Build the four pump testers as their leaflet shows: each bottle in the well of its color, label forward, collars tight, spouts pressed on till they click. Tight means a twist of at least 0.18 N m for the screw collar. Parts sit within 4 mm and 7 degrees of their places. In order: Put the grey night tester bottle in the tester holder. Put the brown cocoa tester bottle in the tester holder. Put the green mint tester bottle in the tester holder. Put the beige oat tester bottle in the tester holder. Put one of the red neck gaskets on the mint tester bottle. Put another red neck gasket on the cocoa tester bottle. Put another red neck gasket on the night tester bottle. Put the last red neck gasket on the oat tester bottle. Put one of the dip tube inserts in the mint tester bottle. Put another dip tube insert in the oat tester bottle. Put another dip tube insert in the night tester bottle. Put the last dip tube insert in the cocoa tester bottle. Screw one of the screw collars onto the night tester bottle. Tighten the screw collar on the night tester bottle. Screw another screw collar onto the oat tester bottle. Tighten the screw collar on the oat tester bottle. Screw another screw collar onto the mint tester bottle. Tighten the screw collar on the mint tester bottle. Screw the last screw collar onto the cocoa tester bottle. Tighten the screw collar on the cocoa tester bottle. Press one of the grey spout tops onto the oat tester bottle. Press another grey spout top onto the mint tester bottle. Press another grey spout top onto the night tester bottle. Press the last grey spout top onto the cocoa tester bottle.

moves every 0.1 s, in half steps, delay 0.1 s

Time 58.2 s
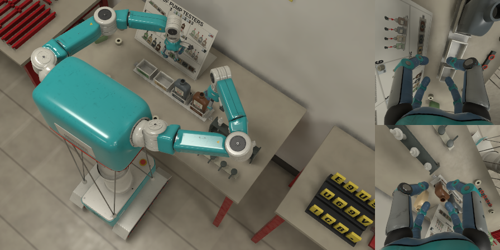C565 R544877458500600500416500554050t500468623i532500623m500532623r468500623e560827387 L497899533501600500536499407049t500532623i532500623m500469623r468500623e423844533

B499527548
B500529538
R500498496 B501530530
B502532518
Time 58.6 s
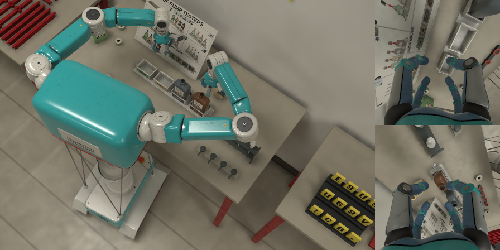C565 R541877473500600500410500543050t500468623i532500623m500532623r468500623e565827404 L485900541501600500548499412049t500532623i532500623m500469623r468500623e412844531

L501496497
hold
R499496496
L499498498
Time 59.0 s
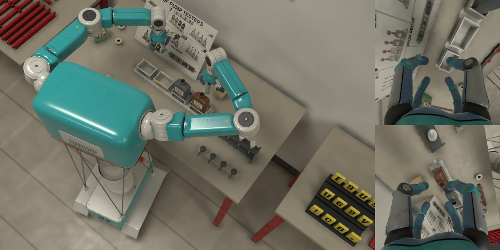C565 R540877475500600500408500540050t500468623i532500623m500532623r468500623e566827408 L482899543501600500550499414049t500532623i532500623m500469623r468500623e409844531

hold
hold
hold
L481498507500488500500i498500500m500501500r502500500 B500500500
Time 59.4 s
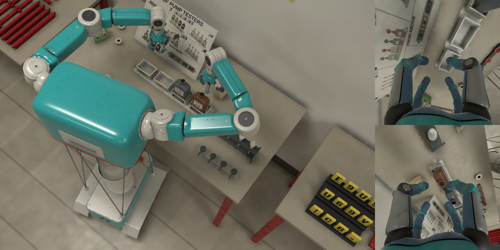C565 R540877475500600500408500540050t500468623i532500623m500532623r468500623e566827408 L482899542501600500550499414049t500532623i532500623m500469623r468500623e409844530

L462498517500472500500t500496501i496500500m500504500r505500500
L428498530500448500500
R502496493500502500500 L421502533500430500500t500500501i498500500m500501500r501500500
R503500492 L414502543500412500500t500495498i491500497m500508498r508500498
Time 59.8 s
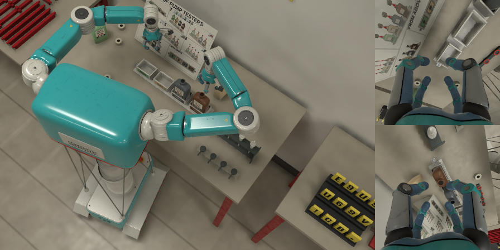C565 R539877476500600500408500539050t500468623i532500623m500532623r468500623e566827407 L470900547501600500573499431043t500528624i529500623m500472623r472500623e396844537

R499496492 L408498540500402500500t500499500i499500500m500501500r501500500
R496496500 L405498542500396500500
R498498505 L405502544498394501500
R500498504500498500500 L412502543498396501500
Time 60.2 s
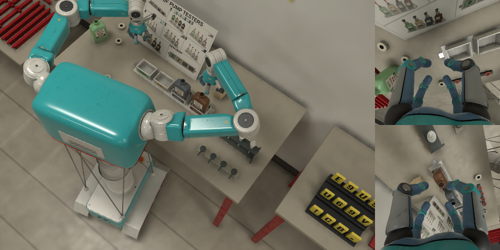C565 R540877474500600500409500540050t500468623i532500623m500532623r468500623e566826407 L455900556501600501599499487039t500527623i526500623m500474623r474500623e382844543

R500496500 L415500540499396503500
L416498537501396502500
R499498498 L418498537501398502500
L417500539500396500500
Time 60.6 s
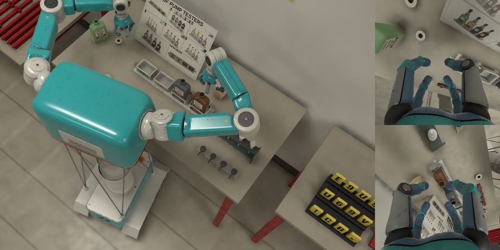C565 R540877475500600500408500540050t500468623i532500623m500532623r468500623e566827408 L434901567500600501574499567041t500528624i527500623m500473623r473500623e362843546

R498498501 L413500541500396500500
L411498542500398500500
L407500543500398500500
L404502546500404500500
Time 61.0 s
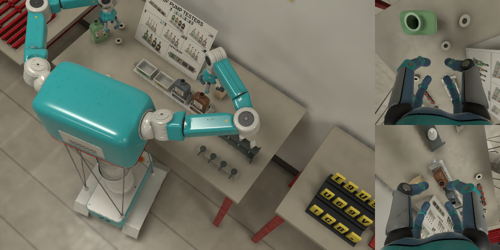C565 R540877475500600500408500540050t500468623i532500623m500532623r468500623e566827408 L415901576500600500507500600041t500528624i527500623m500473623r473500623e348843544

L406504546500414500500
L425506534501436502500
L449508522501460502500
L475506512500482500500
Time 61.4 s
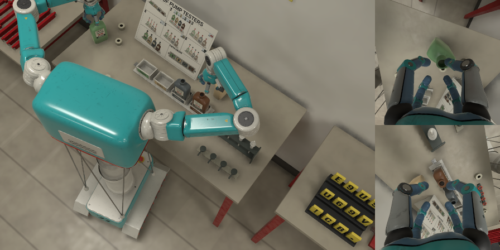C565 R540877475500600500408500540050t500468623i532500623m500532623r468500623e566827408 L398903585500600500453500588041t500528624i527500623m500473623r473500623e339843542

L491502504500494500500
hold
hold
hold
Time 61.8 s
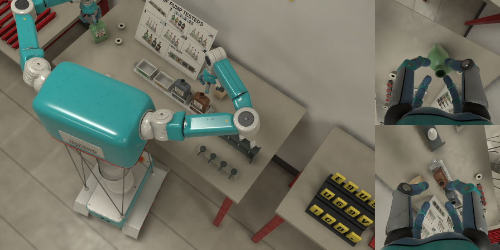C565 R540877475500600500408500540050t500468623i532500623m500532623r468500623e566827408 L396904586500600500448500586041t500528624i527500623m500473623r473500623e338843542

L513500501
L525506503
L525516503
L516524502502498499500
